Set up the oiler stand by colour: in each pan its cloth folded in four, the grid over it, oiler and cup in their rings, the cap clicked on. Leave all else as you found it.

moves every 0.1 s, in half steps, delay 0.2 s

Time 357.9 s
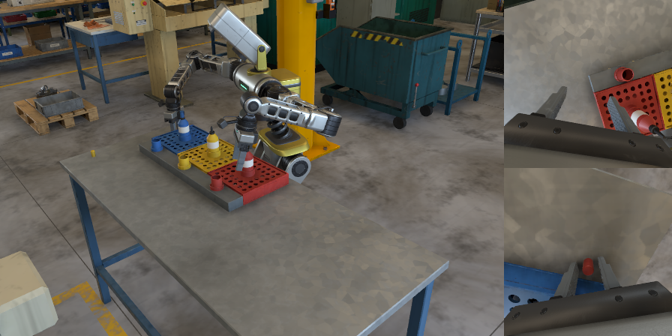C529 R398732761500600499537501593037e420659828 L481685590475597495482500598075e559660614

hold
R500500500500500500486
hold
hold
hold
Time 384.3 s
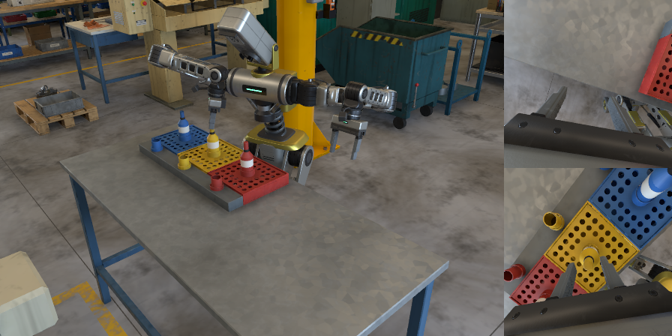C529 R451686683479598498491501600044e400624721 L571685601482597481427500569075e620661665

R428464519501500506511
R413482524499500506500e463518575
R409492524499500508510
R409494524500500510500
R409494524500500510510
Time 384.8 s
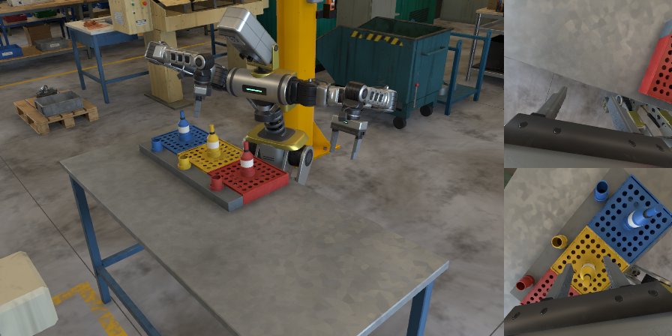C529 R431676688475597497491501600065e391627738 L571685601482597481427500569075e620660665

R410496530501500508500
R413498536501500508510
R416498544500500510500e490536578
R421500551500500510510e497536582
R424500555500500510500
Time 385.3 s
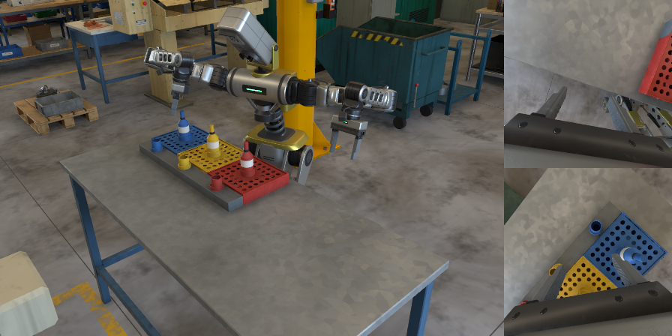C529 R407675697468595497490500600085e386637758 L571685601482597481427500569075e620660665

R422500555500500510504
R422500555499500508500
R424498557499502508500
R424498557499502508500
R424500555499500506500
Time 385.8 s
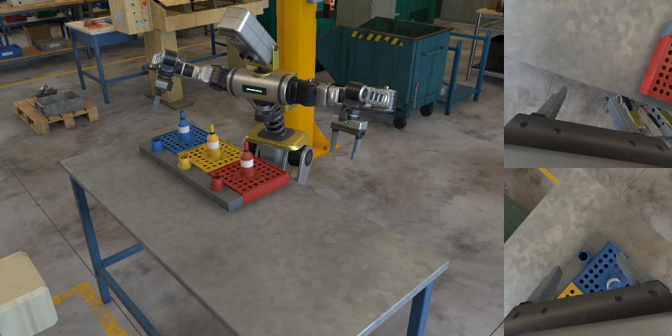C529 R386675713461592496491500600099e388651779 L571685601482597481427500569075e620660665

R426500554501500504500
R431500551
R442500542
R451500534
R464498526
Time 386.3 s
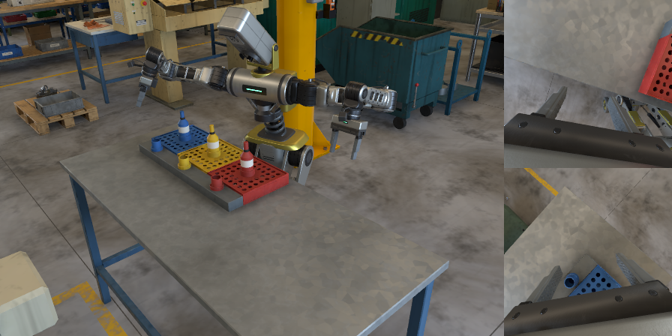C529 R367675727458591496491500600099e393662791 L571685601482597481427500569075e620660665

R475498518
R487500508
R496500503
R500500500
hold
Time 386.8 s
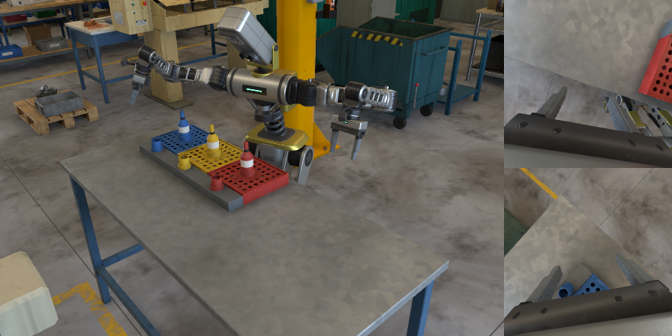C529 R361675731458591496491500600099e395664793 L571685601482597481427500569075e620660665

hold
hold
hold
hold
hold
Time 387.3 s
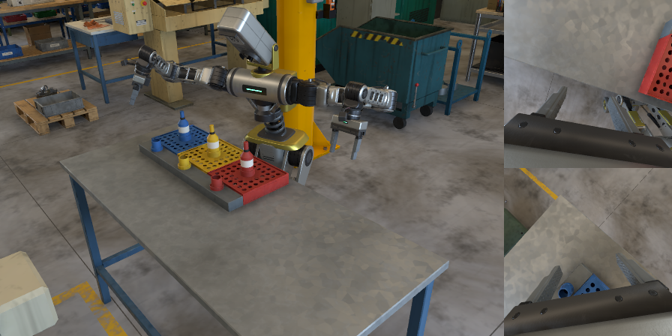C529 R361675731458591496491500600099e395664793 L571685601482597481427500569075e620660665

hold
hold
hold
hold
hold
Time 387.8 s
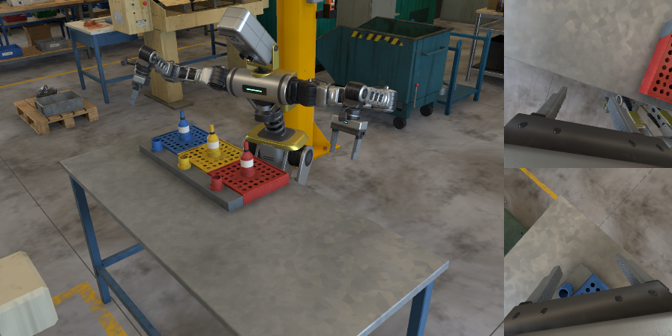C529 R361675731458591496491500600099e395664793 L571685601482597481427500569075e620660665

done
